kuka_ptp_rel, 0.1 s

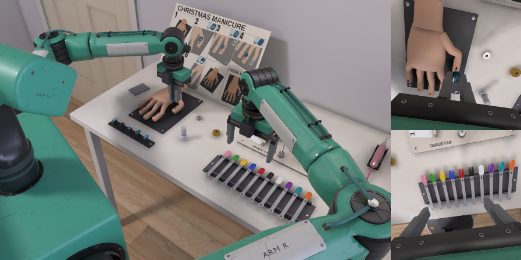R joints 97 20 -89 93 96 -93 57, 578 -16 141, 0 1 -100, 28 -96 -1, 110. L joints 86 59 -82 99 89 -95 55, 592 360 87, -1 0 -100, 26 -96 0, 15. Torso joints 474. Base. Camera 63 -448 793, 45 59 -67, 79 -61 0

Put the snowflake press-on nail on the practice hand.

L: PTP_REL {A1 -0.87, A2 -0.05, A3 -0.20, A4 -0.05, A5 -0.59, A6 0.86, A7 -0.04}
L: GRIP(13.4)
